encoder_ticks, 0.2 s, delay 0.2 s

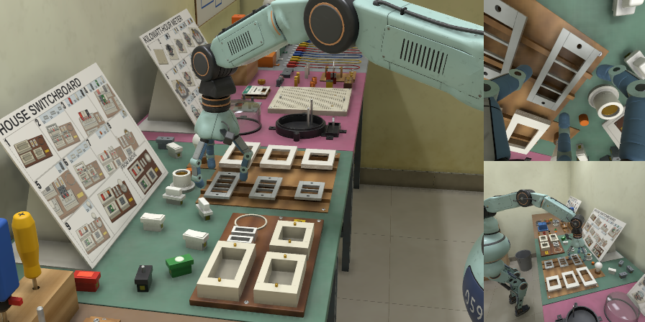R joints 57 67 47 7 62 -35, 357 -582 39, 1 -1 -100, 91 -42 2, 94, tips 0 -55 147, 47 27 147, -48 27 147. Torso joints 285. Base. Camera 571 689 611, -19 -90 -39, -98 22 -3
2694,2807,2581,2131,2748,1647,94,0,-55,147,47,27,147,-48,27,147,285,0,0,2048

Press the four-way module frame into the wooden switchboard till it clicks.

2692,2817,2575,2131,2744,1655,94,0,-55,147,48,27,147,-48,27,147,285,0,0,2048
